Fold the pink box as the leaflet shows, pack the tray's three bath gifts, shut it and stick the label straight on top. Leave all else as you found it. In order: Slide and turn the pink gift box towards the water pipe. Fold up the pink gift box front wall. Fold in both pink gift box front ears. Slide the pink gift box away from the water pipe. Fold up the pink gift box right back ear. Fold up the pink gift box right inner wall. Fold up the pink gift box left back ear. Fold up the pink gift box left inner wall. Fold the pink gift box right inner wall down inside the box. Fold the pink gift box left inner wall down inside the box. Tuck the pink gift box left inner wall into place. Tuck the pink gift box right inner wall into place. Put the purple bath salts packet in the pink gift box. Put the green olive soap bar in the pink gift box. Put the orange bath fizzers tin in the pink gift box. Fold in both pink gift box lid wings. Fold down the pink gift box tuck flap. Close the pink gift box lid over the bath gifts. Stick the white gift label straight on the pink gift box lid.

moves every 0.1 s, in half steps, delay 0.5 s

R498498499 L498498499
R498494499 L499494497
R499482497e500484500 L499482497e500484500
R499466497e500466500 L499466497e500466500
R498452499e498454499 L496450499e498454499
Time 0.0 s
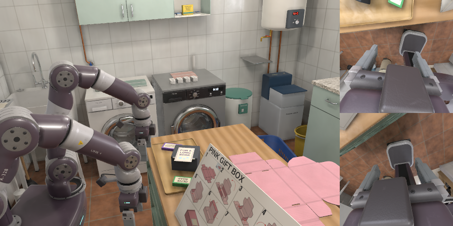C523 R465655406499600500494500400094e416559376 L468643485501600500494500400094e412553461

R496444499e494452498 L496442499e494452498
R496446499e496452499 L498444499e496452499
R499450497e500452500 L499452497e500454500
R499456497e502456501 L499456497e500456500
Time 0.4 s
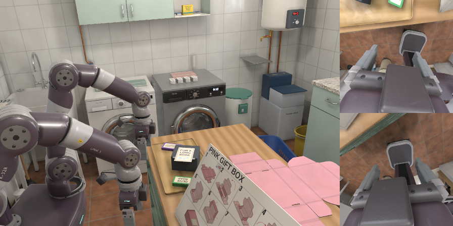C523 R465653406499600500494499400094e416558375 L468641485501600500494500400094e412552461

R499456497e500456500 L498456499e500456500
R498456499e500456500 L498454499e500456500
R498460499e504456501 L498460499e502456501
R498474499e505466504 L497474497e504466501
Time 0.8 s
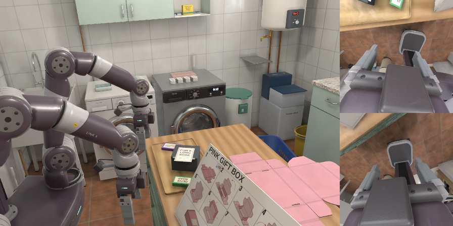C523 R465642406499600500494500400094e415548375 L468630485501600500494500400094e411542460

hold
hold
hold
hold
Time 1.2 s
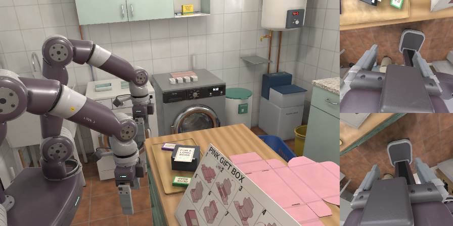C523 R465633406499600500494500400094e415539375 L468620485501600500494500400094e411532461

L498496499
hold
B499503499
B497508498
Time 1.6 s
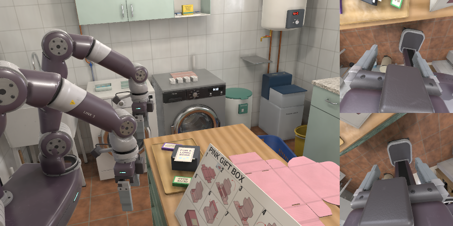C523 R465631406499600499494499400094e416535376 L468619485501600500494500400094e412528461

B495513496
B493517495
B491521494
B489525493
B488530492
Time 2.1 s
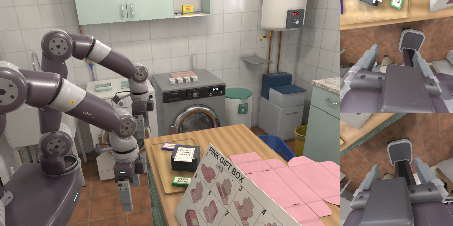C523 R465631406499600500494500400094e416535376 L468618485501600500494500400094e412528461

B487534490
B485538489
B483541488
B482545487
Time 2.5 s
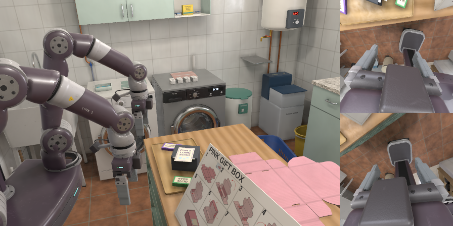C523 R462631413499600500492500400094e413534382 L467618492501600500492500400094e410528467

B480549486
B479553485
B478556484
R498498501 B477558483
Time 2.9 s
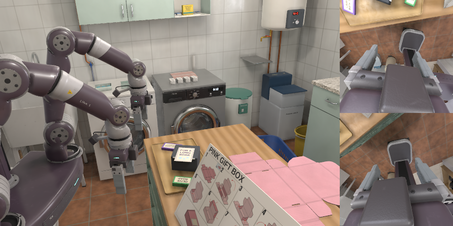C523 R458631425499600500489500401094e408535395 L465618505501600500489500401094e407528481

B476561482
B475563482
B474565481
B473567481
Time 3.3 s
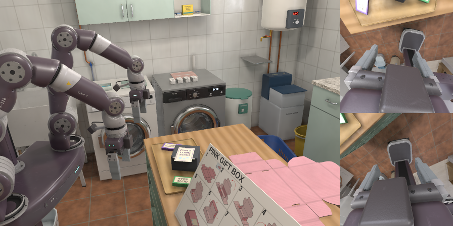C523 R451631443499600500485500401094e401535415 L461618522501600500485500401094e404528500

B473569480
B473570480
B472571480
B472572480
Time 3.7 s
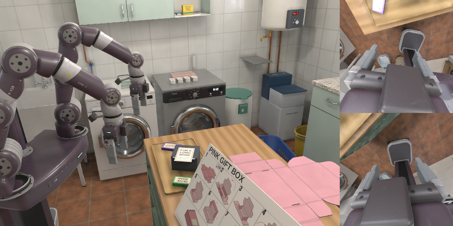C523 R445631466499600500480500402094e393535440 L459618544501600500480500402094e400528525

B472573479
B472573479
B471572479
B471572479
